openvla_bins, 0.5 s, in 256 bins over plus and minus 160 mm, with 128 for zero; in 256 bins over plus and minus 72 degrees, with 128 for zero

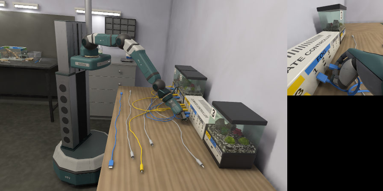R 235 127 1047, 61 68 41, 9 45 -89, 1, tips 14 37 104, 18 60 108, 6 45 63. Base. Camera 491, 8 -93 -35

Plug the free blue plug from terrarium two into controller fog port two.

134 128 129 131 130 129 0 128 128 128 128 128 128 128 128 128 128 128 128
